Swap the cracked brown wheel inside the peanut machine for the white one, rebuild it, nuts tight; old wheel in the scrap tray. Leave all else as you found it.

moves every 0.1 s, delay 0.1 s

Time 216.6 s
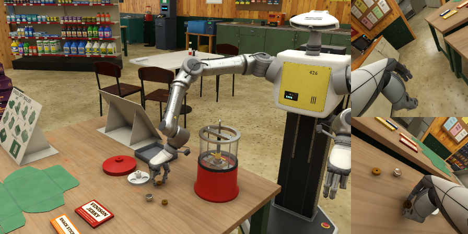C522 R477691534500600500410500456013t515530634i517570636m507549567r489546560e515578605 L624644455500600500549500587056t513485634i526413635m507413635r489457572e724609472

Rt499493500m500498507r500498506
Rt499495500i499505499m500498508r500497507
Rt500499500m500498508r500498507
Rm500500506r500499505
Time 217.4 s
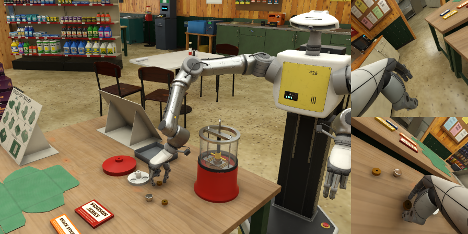C522 R477688534500600500410500456022t514524634i516578635m507547579r489543571e515575606 L623644455500600500549500587056t513485634i526413635m507413635r489457572e724609472

R501461501
R501464501
R501474501
R501486501
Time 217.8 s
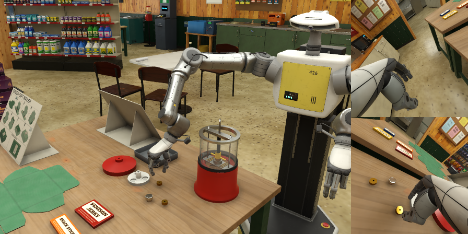C522 R477674535499600500410499456022t514524634i516578635m507547580r489543571e514566611 L624644455500600500549500587056t513485634i526413635m507413635r489457572e725609472

hold
hold
R501499501
hold
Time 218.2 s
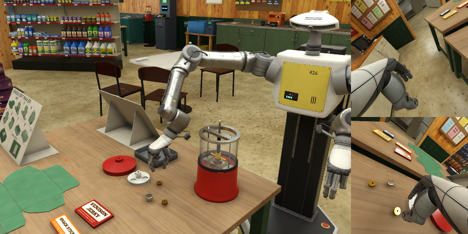C522 R477672535500600500410500456022t514524634i516578635m507547580r489543571e514565611 L624644455500600500549500587056t513485634i526413635m507413635r489457572e724609472

hold
R501498501
hold
R501498500
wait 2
R501499501
Rt500499501i500501501
Rt499493501i501509502m499500510
Rt497481502i502520502m498507531
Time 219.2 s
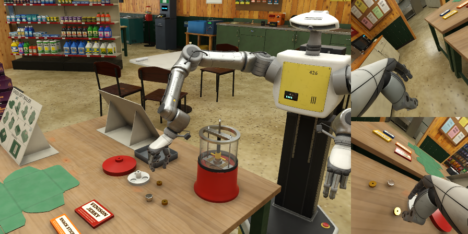C522 R477672534500600500410500456023t514524635i516579636m507547580r489543571e514565611 L624644455500600500549500587056t513485634i526413635m507413635r489457572e724609472

Rt495472500i505527500m497542551
Rt496473498i506521499m498555544
Ri507515498m501550522
Rm503531503
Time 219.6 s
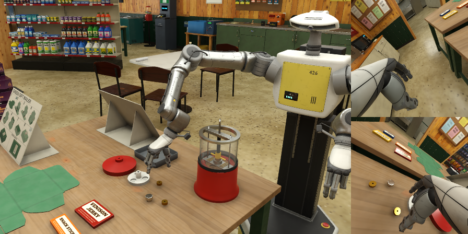C522 R477672534500600500410500456089t509494634i522607636m504591635r489543571e514565611 L624644455500600500549500587056t513485634i526413635m507413635r489457572e724609472

Rm502515499
hold
R503494501t501505501i501499500m501494500
R507485501500499500500t501508501i501495500m500488500
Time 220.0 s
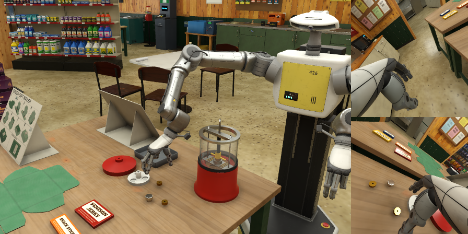C522 R477672534500600500410500456104t509490633i525611635m506612635r489543571e514564611 L624644455500600500549500587056t513485634i526413635m507413635r489457572e724609472

R511473500500498500500t502511500i500493499m500488500e502482504
R515461499500497500500t502510500i500495499m500490500e503475506
R518453498500496500500t502510500i500497498m500490500
R520449498500496500500t502509500i500496499m500489500
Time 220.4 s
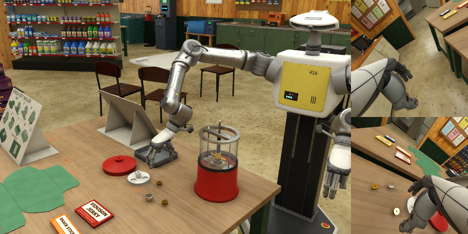C522 R482659534499600500411499454080t511503634i525601636m507597635r489543571e515554616 L624644455500600500549500587056t513485634i526413635m507413635r489457572e725609472

R520449499500496500500t502510500i500493500m500489500
R520449499500496499500t502510500i500490500m500489500
R520448499501496499500t502510500i500489500m500495500
R520448498501496499500t500503500i500489500m500496500e508475512
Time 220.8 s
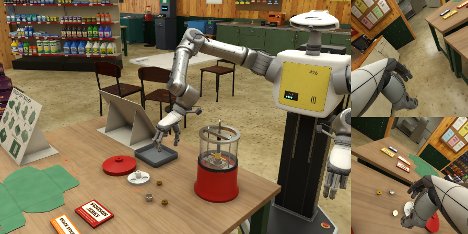C522 R490639533499600499414499449056t513515634i525592636m507583635r489543571e518543623 L624644455500600500549500587056t513485634i526413635m507413635r489457572e724609472

R521448498500496500500t500502500i500490500
R521448498500495500500t500502500i500495500
R522450499501495500500t500501500i500499500m500499500
R527453498501495499500t500507499i500498499m500496499r500501499
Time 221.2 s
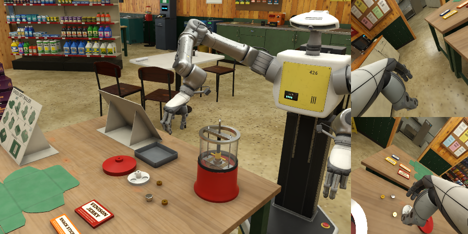C522 R498618532499600499418499443046t513519634i525582636m507581635r489543571e521534629 L624644455500600500549500587056t513485634i526413635m507413635r489457572e724609472

R535461497500496499500t500501500i500499500m501500500r500501500
R544471495500495499500t500504500i500497500m500498500e510482496
R551482494501495500500t500499501i500500501m500502501r500500501
R554491494501495500500t500499500
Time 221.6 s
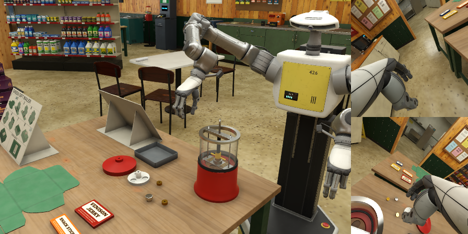C522 R513604530499600499422499438041t514522634i525580635m507579635r489544571e525526629 L624644455500600500549500587056t513485634i526413635m507413635r489457572e724609472

R553497495501496499500i500501500
R550499495500496499500t500499500
R542499497500497499500
R532499498500497500500e507492485
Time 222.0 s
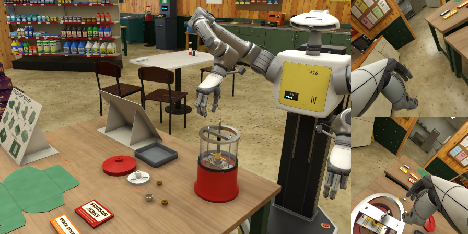C522 R534603528499600500425499434044t514521634i525581636m507581636r489544572e528522623 L624644455500600500549500587056t513485634i526413635m507413635r489457572e724609472

R519499499e505494489
R508500500
R502499501500500499500
hold
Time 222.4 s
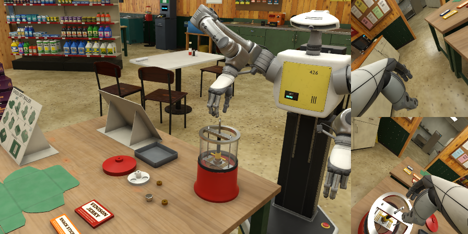C522 R541603527499600500426499432044t514521634i525581636m507581636r489544572e530520621 L624644455500600500549500587056t513485634i526413635m507413635r489457572e724609472

hold
hold
R501509501
R501520502
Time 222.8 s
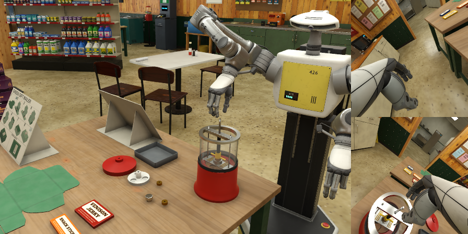C522 R541603527500600500426500432044t514521634i525581636m507581636r489544572e530520621 L624644455500600500549500587056t513485634i526413635m507413635r489457572e724609472

R501533502
R500539501
R500538501e496514481
R501531502
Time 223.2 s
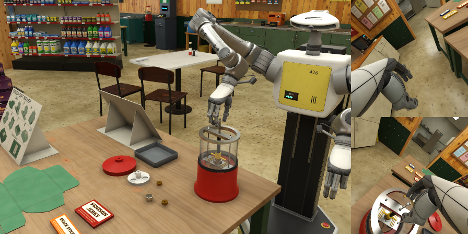C522 R541617527500600500426500432044t514521634i525581636m507581636r489544572e527526614 L624644455500600500549500587056t513485634i526413635m507413635r489457572e724609472

R501522502500500500500
R501515502
R500507501
hold
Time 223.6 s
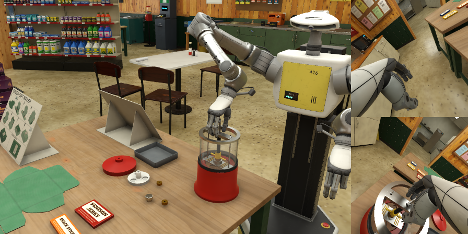C522 R541626527500600500427500432044t514521634i525581636m507581636r489544572e526529611 L624644455500600500549500587056t513485634i526413635m507413635r489457572e724609472

hold
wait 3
R499499502
hold
hold
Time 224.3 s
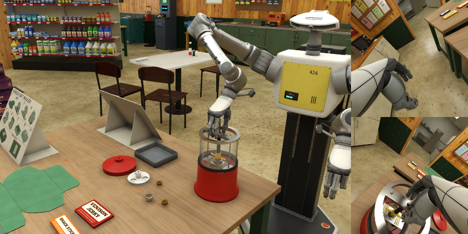C522 R541626527500600500426500432044t514521634i525581636m507581636r489544572e526529611 L624644455500600500549500587056t513485634i526413635m507413635r489457572e724609472

hold
Rt501504500i500496500m500496500
Rt501505500i500495500m500494500
Rt501505500i500495500
Rt501504500i500494500m500494500
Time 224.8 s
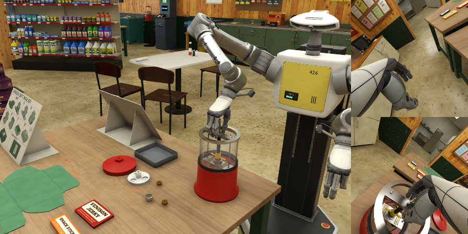C522 R541626527500600500426500432036t514524634i525577636m507576636r489544572e526529612 L624644455500600500549500587056t513485634i526413635m507413635r489457572e724609472

Rt501504500i500494500m500494500
Rt501504500i500494500m500494500
Rt501504500i500494500m500494500
Rt500499500i500499500m500498499
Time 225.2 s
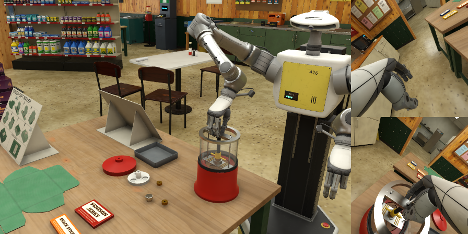C522 R541626527500600500426500432027t515528634i525571636m507571636r489544572e526529612 L624644455500600500549500587056t513485634i526413635m507413635r489457572e724609472

R501500501t501510497i499495498m500494497r500500498
Rt502521493i499490496m499490495r500500497
Rt503529490i498486495m499486494r500500497
Rt502527491r500500497
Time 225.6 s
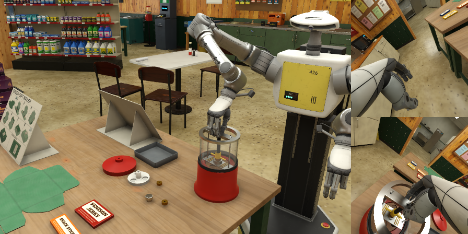C522 R541626527500600500426500432023t515530633i525569635m506569635r489544569e526529611 L624644455500600500549500587056t513485634i526413635m507413635r489457572e724609472

R500495501t502526491i498486496r500500497
R500489501t502526491r500500497
R501481501t502526491r500500497
R501473502t502526491r500501497
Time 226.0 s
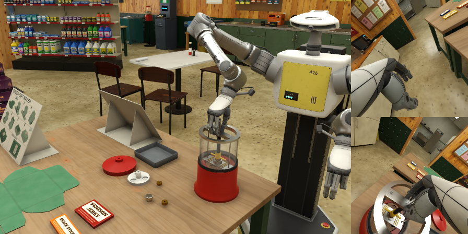C522 R541623527500600500426500432022t515530634i525569635m506569635r489544565e527528613 L624644455500600500549500587056t513485634i526413635m507413635r489457572e724609472

R501465501t502527491r500501497
R501461501t502526491r500501497
R501463501t502526490e506487512
R500469501t502526491r500501498e506489509
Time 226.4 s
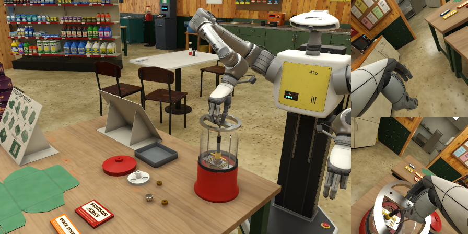C522 R541609527500600500427500432022t515531634i525569636m506569635r489545562e529522619 L624644455500600500549500587056t513485634i526413635m507413635r489457572e724609472

R495478505t502526491
R485489513t502526491r500501499
R473496522t502526491
R463499530t502526491
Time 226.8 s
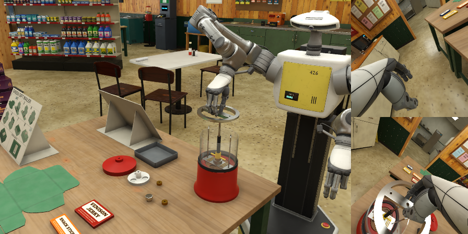C522 R535603532500600500426500432022t515531634i525569636m506569635r489546560e528522628 L624644455500600500549500587056t513485634i526413635m507413635r489457572e724609472

R457499534t502526491e490514543
R455499536t501526491e493515544
R456500535t501526491e495516542
R456504535t501526491e497517539
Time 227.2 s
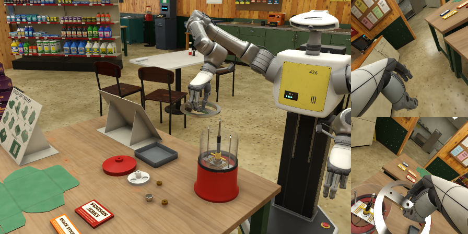C522 R517604546500600500427500432022t515531634i525569636m506569635r489546560e525528647 L624644455500600500549500587056t513485634i526413635m507413635r489457572e724609472

R462515530t501526491
R471532524t501526491i498486495
R481545515t501526491
R491551507t501526491
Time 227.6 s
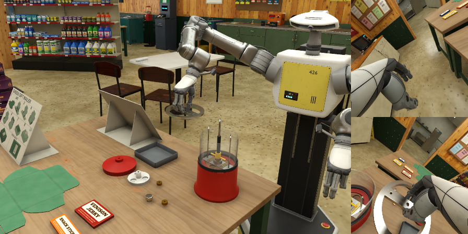C522 R504615555500600500427500432022t515531634i525569635m506569635r489546560e523536655 L623644455500600500549500587056t513485634i526413635m507413635r489457572e724609472

R498554503t501526491
R501555501t501526491e490513476
R502555501t501526491e489516474
R502554501t501526491e489519473
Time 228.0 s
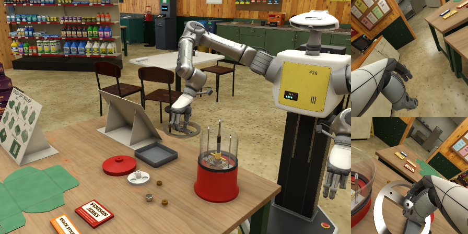C522 R503639556500600500427500432022t515531634i525569635m506569635r489546560e519542648 L623644455500600500549500587056t513485634i526413635m507413635r489457572e724609472

R501555501t501526491e488525474
R500555501t501526491e489528473
R501555501t501526491e489532475
R501555501t501526491e490536476
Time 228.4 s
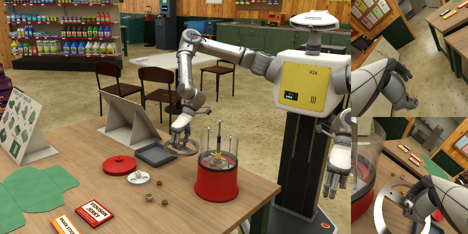C522 R502662557500600501426501432022t515531634i525569635m506569635r489546560e514553639 L623644455500600500549500587056t513485634i526413635m507413635r489457572e724609472

R501553501t500526491e492536477
R502547500t500526491
R502540500t500526491
R502533500t500526491
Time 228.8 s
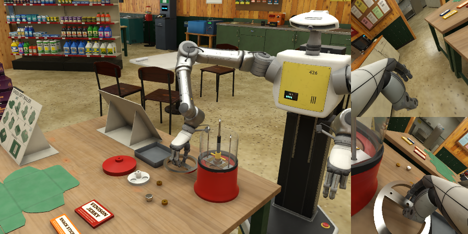C522 R502682557501600500427501432022t515531634i525569635m506569635r489546560e511566632 L623644455500600500549500587056t513485634i526413635m507413635r489457572e724609472

R501524500t500526491
R502515499t500526491
R501507499t500526491
Rt500526491
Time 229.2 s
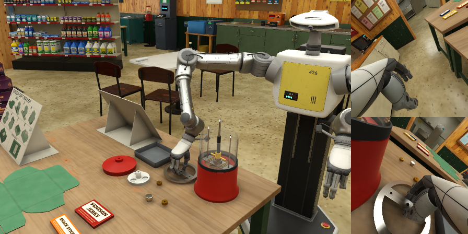C522 R502690557500600500426500432022t515530634i525569635m506569635r489546560e511573630 L623644455500600500549500587056t513485634i526413635m507413635r489457572e724609472

Rt500527491
Rt500526491
Rt500527491
R501500501t500514496i499493498m500494498 L498496505t501496500i500504500m500504500
Rt500501500i500500501m500499500 L492491512499501501500t501493500i500507500m500507500
Rt500499500i500501500m500501500 L484485522498502501500t502490500i500510500m500510500
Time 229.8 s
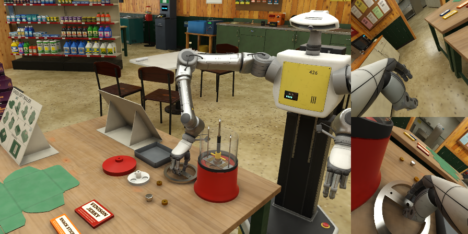C522 R502690557500600500426500432023t515530634i525569635m506569635r489546560e511573630 L623643456500600500549500587052t513484634i526415636m507415635r489457572e723609472

L476479531498503502500t502490500i500505500m500505500
Rt500500499i500500499m500501499 L471475536498504502500t500497500i500505500m500505500
Rt500499500i500501500m500501500 L470473538497504502500t500498500i500504500m500504500
R501494500t499496500i500505500m500505500r500500501 L470473539497504502500t500498499i500503499m499502499r500500499e452496494
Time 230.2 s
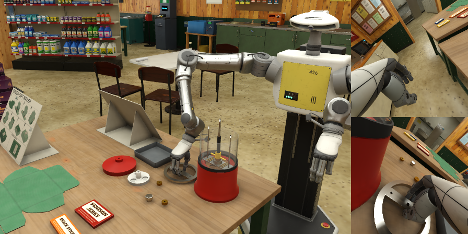C522 R502691557500600500426500432027t515528634i525571635m506571635r489546560e511573629 L613634469497600496553505585035t514475634i526424636m507423635r489457572e708610469

R501484500t499491500i500510500m500509500r500498505 L471474540497504502500t501483496i499508498m499508497r500500497e452493495
R501472501t499493500r500499506 L471473539498504502500t500499500i500501500m500501500r500500499e451483495
R501464501r500499506 L470473539498504502500t500496500i500502500m500503500e453466493
R500459508500503500500r500499506 L470473539498504502500t499507502i501497501m500497502r500500502e456451493
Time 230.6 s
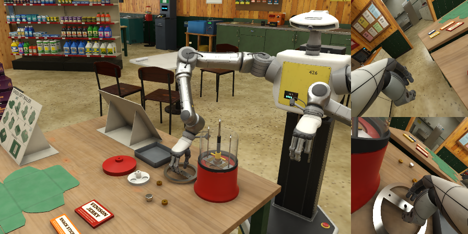C522 R502683557500600500426500432043t514521634i525580635m506580635r489545565e511566633 L600624485494600492557510581023t516467633i525429635m507428634r489457570e689603467

R498459519500507500500 L471473539497504502500r500500501e457443496
R497463531500511500500t500501500r500499503 L471472539498504502500e457440501
R496470541501515499500e507481536 L472473539498504502500e460440506
R495474546501517499500r500500501e509483537 L471474540498504502500e459439512
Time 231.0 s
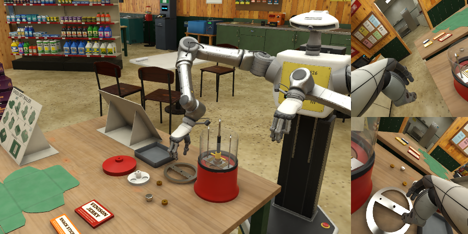C522 R501668566499600499419499441044t514521634i525581635m506580635r489544571e514556646 L587613500491599488561515578029t515472634i526427635m506426635r489457571e670579467

R495476548501518500500e511486539 L470476540498504503500e458445517
R495477547500518500500e513490541 L469481541498504503500e458454522
R495476547501518500500 L468485541498504503500e457469525
R494476547501518500500 L468491542498505503500e458475528
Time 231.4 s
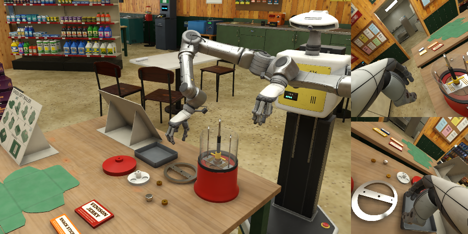C522 R498658585500600499407499463043t514521634i525581635m506580635r489544571e520551664 L574605517487598485565520574029t515472634i526427635m506426635r489457571e652559476

R494477547501518500500 L468496542498505503500e459478531
R495477546501517500500 L469500542497504503500e459487532
R496478543501516500500 L469505542497504503500e459500532
R496482536501514499500 L476517533498504503500e468512523
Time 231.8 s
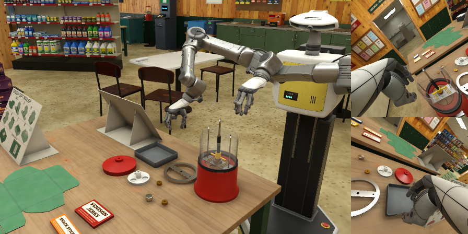C522 R496649604500600500401500486043t514521634i525581635m506580635r489544571e529550683 L560604534483597482568525569029t515472634i526427635m506426635r489457571e635553490

R497487525501510500500 L488533517499504503500e481522511
R499492514501506500500 L498538504
R501495505 L502531499500502502500
L502518500500501501500
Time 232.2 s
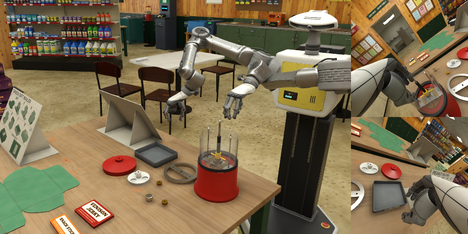C522 R495644613500600500400500499043t514521634i525581635m506580635r489544571e533551689 L555616541480596481570527566029t515472634i526427635m506426635r489457571e630561492

L502507501
hold
hold
hold
